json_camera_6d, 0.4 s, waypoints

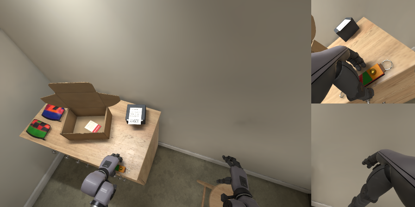R 324 321 730, -18 15 97, 41 -89 22, 96, tips 15 -12 123, 26 105 124, 5 106 125, -16 106 122, -40 102 103. L -216 354 839, 0 52 86, -28 82 -50, 55, tips 15 -11 124, 24 -82 125, 5 -81 125, -14 -83 122, -36 -83 110. Base. Camera 1765, 0 -52 -85
{"right": {"position": [0.324, 0.321, 0.730], "rotation": [-0.896, -0.434, -0.097, 0.407, -0.887, 0.216], "gripper": 0.096, "thumb": [0.015, -0.012, 0.123], "index": [0.026, 0.105, 0.124], "middle": [0.005, 0.106, 0.125], "ring": [-0.016, 0.106, 0.122], "little": [-0.040, 0.102, 0.103]}, "left": {"position": [-0.216, 0.354, 0.839], "rotation": [0.960, 0.238, -0.146, -0.279, 0.822, -0.496], "gripper": 0.055, "thumb": [0.015, -0.011, 0.124], "index": [0.024, -0.082, 0.125], "middle": [0.005, -0.081, 0.125], "ring": [-0.014, -0.083, 0.122], "little": [-0.036, -0.083, 0.110]}, "base": [0.000, 0.000, 0.000]}

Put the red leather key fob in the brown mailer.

{"right": {"position": [0.324, 0.321, 0.730], "rotation": [-0.896, -0.434, -0.097, 0.407, -0.887, 0.217], "gripper": 0.096, "thumb": [0.015, -0.012, 0.123], "index": [0.026, 0.105, 0.124], "middle": [0.005, 0.106, 0.125], "ring": [-0.016, 0.106, 0.122], "little": [-0.040, 0.102, 0.103]}, "left": {"position": [-0.218, 0.358, 0.841], "rotation": [0.963, 0.228, -0.146, -0.270, 0.816, -0.511], "gripper": 0.045, "thumb": [0.015, -0.016, 0.124], "index": [0.024, -0.077, 0.125], "middle": [0.005, -0.076, 0.125], "ring": [-0.014, -0.077, 0.122], "little": [-0.035, -0.080, 0.110]}, "base": [0.000, 0.000, 0.000]}
